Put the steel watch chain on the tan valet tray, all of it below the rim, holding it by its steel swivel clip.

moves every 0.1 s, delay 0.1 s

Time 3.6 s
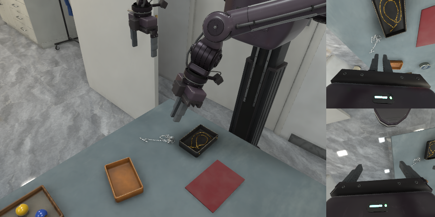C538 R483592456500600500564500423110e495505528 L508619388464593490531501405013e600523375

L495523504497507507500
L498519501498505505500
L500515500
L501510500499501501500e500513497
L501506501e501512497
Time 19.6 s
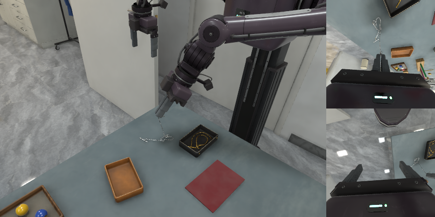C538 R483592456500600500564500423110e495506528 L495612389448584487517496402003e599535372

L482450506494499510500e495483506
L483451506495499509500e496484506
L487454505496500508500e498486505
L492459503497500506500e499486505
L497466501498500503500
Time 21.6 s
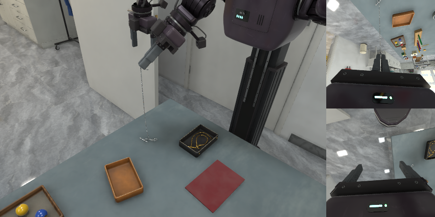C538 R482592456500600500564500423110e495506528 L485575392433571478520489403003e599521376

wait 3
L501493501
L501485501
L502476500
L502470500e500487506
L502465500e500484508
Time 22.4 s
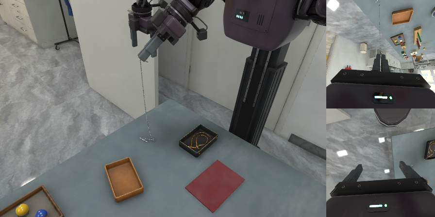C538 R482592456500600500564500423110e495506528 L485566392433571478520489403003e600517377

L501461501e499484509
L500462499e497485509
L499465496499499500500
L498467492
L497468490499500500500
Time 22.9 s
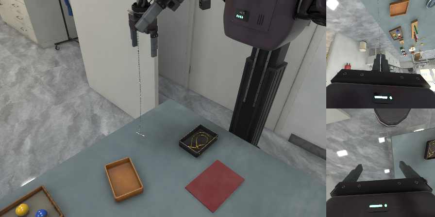C538 R483592456500600500564500423110e495506528 L484546390433571477521488403003e600508382

L497471486498499500500
L496476484497499499500
L495480481497499499500
L494484479498499500500
L492488476497499500500
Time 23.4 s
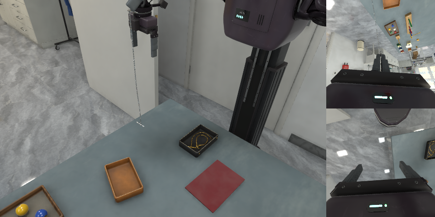C538 R483592456500600500564500423110e495506528 L481534382434571474522484404003e597505386

L491493473497498499500
L492498472497498499500
L492503473497499499500e487502508
L493509475497499499500
L494512478
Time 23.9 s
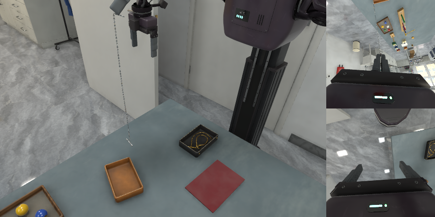C538 R482592456500600500564500423110e495506528 L475533367437571469523479405003e591504391

L495519481498499500500
L496523483498499500500
L497528486499499499500
L498531489
L499536492499500500500
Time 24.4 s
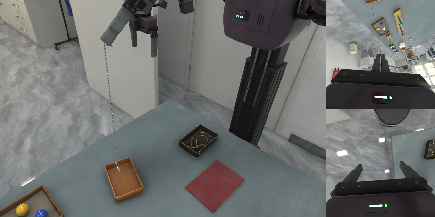C538 R482592456500600500564500423110e495506528 L471548356438571466525476406003e587512388

L500540494
L502541496500500500500e499517491
L503541496501500499500e498515494
L504541496501500498500
L504543496501500498500
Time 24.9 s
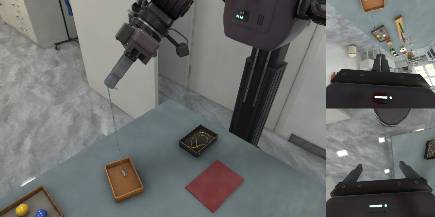C538 R483592456500600500564500423110e495506528 L471571353440572466524476406003e588521383

L504542497502500497500
L504542496502500496500
L504542496502500496500
L504541496502500496500
L504541497503500496500e487520505
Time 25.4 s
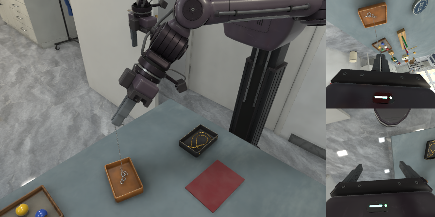C538 R482592456500600500564500423110e495506528 L472593351445577468523477405003e586530381

L504542497503500497500e486519506
L504542496502500497500
L504540496501500498500
L504535497501500499500
L503529498500500499500
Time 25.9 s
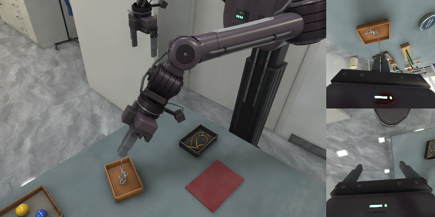C538 R482592456500600500564500423110e495506528 L473618348450582472521480404003e581543383

L503519498
L503511499
hold
hold
hold
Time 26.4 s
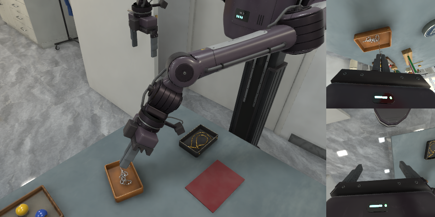C538 R483592456500600500564500423110e495506528 L474625348450582471521479404003e580546384

L502499501
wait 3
L502500501
L502503499
L501508497
L501516495
L502522494
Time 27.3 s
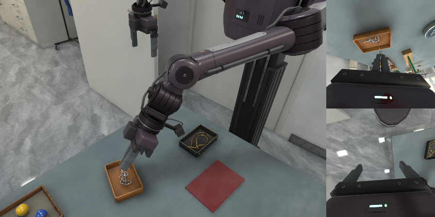C538 R483592456500600500564500423110e495506528 L473627347450582471521480404003e578549385

L502524493
L502522494
L502518496
L502514499
L502509500
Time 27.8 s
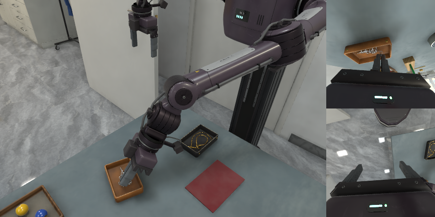C538 R482592456500600500564500423110e495506528 L473639343450582472521480404003e575557390

L503504501
L504501501
hold
hold
hold
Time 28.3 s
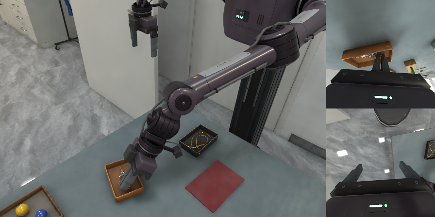C538 R482592456500600500564500423110e495506528 L473642343450582471521480404003e574560392

hold
L504499502
L505498502
hold
L504499501501500500500
hold
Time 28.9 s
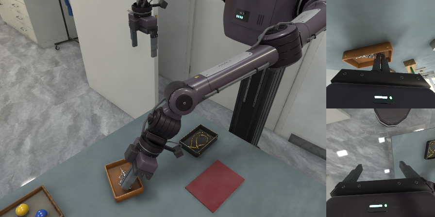C538 R483592456500600500564500423110e495506528 L474642343450582472521480404003e575559391

hold
L503498502500500500511
hold
hold
hold
hold
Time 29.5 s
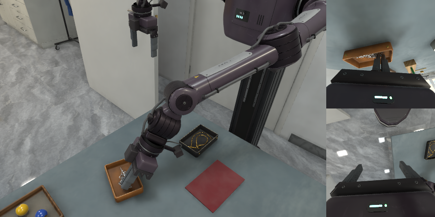C538 R482592456500600500564500423110e495506528 L473642343450582472521480404006e575559391

hold
L503497501
L503493501
L503485501500500500536
L503476501
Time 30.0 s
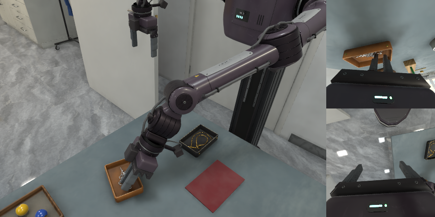C538 R482592456500600500564500423110e495506528 L474640343450582472521480404014e576557389

L504467502e505479492
L507459504e509471489
L512456507
L518459510
L520467512500500500500
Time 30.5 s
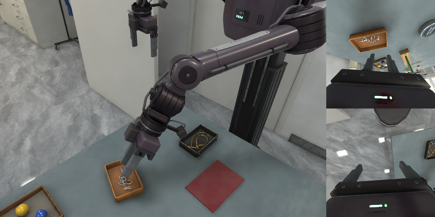C538 R482592456500600500564500423110e495506528 L477620345450582472521480404049e585541380

L519475512
L515483510
L510490506
L505494503
hold
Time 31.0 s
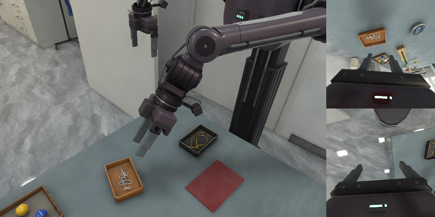C538 R483592456500600500564500423110e495506528 L484610350450582472521480404050e592536375

hold
hold
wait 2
L500499501
hold
L500500501
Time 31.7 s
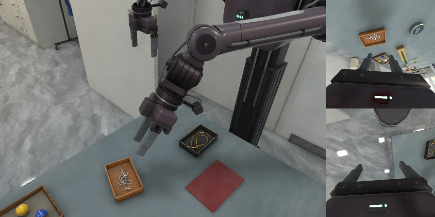C538 R483592456500600500564500423110e495506528 L484609350450582472521480404050e592536375

hold
hold
L502499500
hold
hold
hold
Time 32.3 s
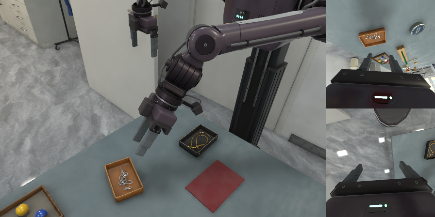C538 R483592456500600500564500423110e495506528 L484610350450582472521480404050e592536375

hold
hold
hold
hold
hold
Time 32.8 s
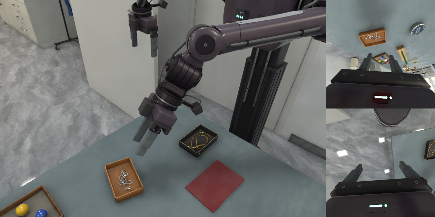C538 R483592456500600500564500423110e495506528 L484610350450582472521480404050e592536375

done
